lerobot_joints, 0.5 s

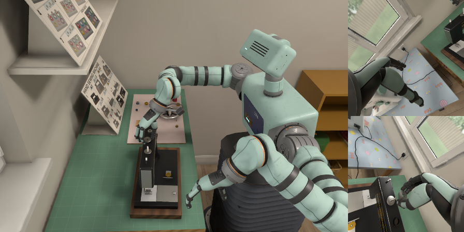R joints 94 34 -52 97 94 -107 87, 540 34 291, 0 0 -100, 91 42 0, 22, tips 13 22 104, 20 56 105, 6 57 105. L joints 14 93 31 125 122 -106 74, 414 363 343, 0 0 -100, -100 0 0, 81, tips 13 10 103, 18 -89 104, 3 -90 105. Torso joints 189. Base. Camera 604 809 966, -16 -79 -59, -98 18 3
{"right_j1.pos": 94.5, "right_j2.pos": 33.7, "right_j3.pos": -52.4, "right_j4.pos": 97.1, "right_j5.pos": 93.7, "right_j6.pos": -106.6, "right_j7.pos": 86.6, "right_grip.pos": 27, "right_thumb_x.pos": 13.0, "right_thumb_y.pos": 21.9, "right_thumb_z.pos": 104.3, "right_index_x.pos": 20.1, "right_index_y.pos": 56.4, "right_index_z.pos": 105.4, "right_middle_x.pos": 5.5, "right_middle_y.pos": 57.0, "right_middle_z.pos": 105.2, "left_j1.pos": 14.3, "left_j2.pos": 93.2, "left_j3.pos": 31.4, "left_j4.pos": 125.5, "left_j5.pos": 122.0, "left_j6.pos": -106.4, "left_j7.pos": 74.3, "left_grip.pos": 100, "left_thumb_x.pos": 12.7, "left_thumb_y.pos": 10.3, "left_thumb_z.pos": 103.3, "left_index_x.pos": 17.8, "left_index_y.pos": -89.0, "left_index_z.pos": 104.3, "left_middle_x.pos": 3.4, "left_middle_y.pos": -89.5, "left_middle_z.pos": 105.2, "t1.pos": 189.0, "forward.pos": 0.0, "left.pos": 0.0, "turn_left.pos": 0.0}

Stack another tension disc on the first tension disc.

{"right_j1.pos": 91.8, "right_j2.pos": 33.3, "right_j3.pos": -53.5, "right_j4.pos": 98.3, "right_j5.pos": 90.3, "right_j6.pos": -104.8, "right_j7.pos": 86.5, "right_grip.pos": 23, "right_thumb_x.pos": 12.8, "right_thumb_y.pos": 23.9, "right_thumb_z.pos": 104.0, "right_index_x.pos": 20.0, "right_index_y.pos": 56.0, "right_index_z.pos": 105.1, "right_middle_x.pos": 5.5, "right_middle_y.pos": 55.6, "right_middle_z.pos": 104.6, "left_j1.pos": 14.3, "left_j2.pos": 93.2, "left_j3.pos": 31.5, "left_j4.pos": 125.5, "left_j5.pos": 122.0, "left_j6.pos": -106.4, "left_j7.pos": 74.3, "left_grip.pos": 100, "left_thumb_x.pos": 12.7, "left_thumb_y.pos": 10.3, "left_thumb_z.pos": 103.3, "left_index_x.pos": 17.8, "left_index_y.pos": -89.0, "left_index_z.pos": 104.3, "left_middle_x.pos": 3.4, "left_middle_y.pos": -89.5, "left_middle_z.pos": 105.2, "t1.pos": 189.0, "forward.pos": -0.1, "left.pos": 0.0, "turn_left.pos": 0.0}
